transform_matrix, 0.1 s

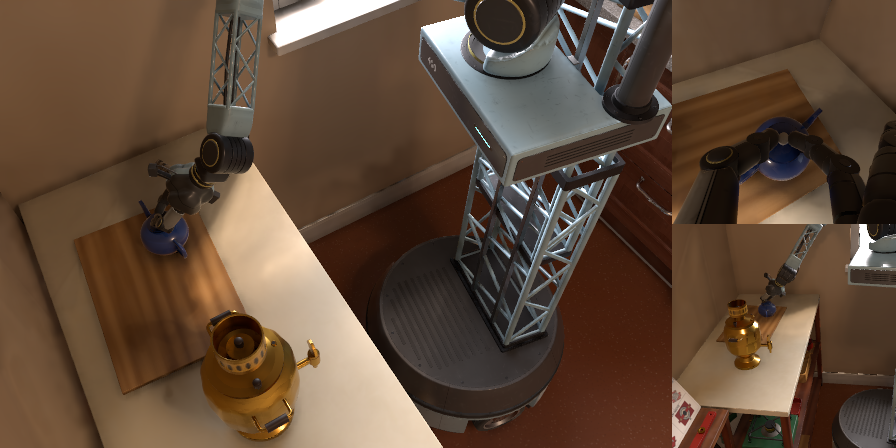R 758 -196 896, 64 -25 -73, -35 -94 1, 10, tips 0 -18 176, 30 125 157, 0 15 177, -30 124 157. Camera 646 802 2077, -17 -56 -81, -94 34 -4
matrix: 0.687 -0.352 0.636 0.758 -0.250 -0.936 -0.249 -0.196 0.683 0.012 -0.730 0.896; gripper: 0.010; thumb: 0.000 -0.018 0.176; index: 0.030 0.125 0.157; middle: 0.000 0.015 0.177; ring: -0.030 0.124 0.157

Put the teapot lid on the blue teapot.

matrix: 0.687 -0.353 0.636 0.758 -0.250 -0.936 -0.249 -0.196 0.683 0.012 -0.731 0.896; gripper: 0.021; thumb: 0.000 -0.028 0.177; index: 0.030 0.125 0.156; middle: 0.000 0.019 0.176
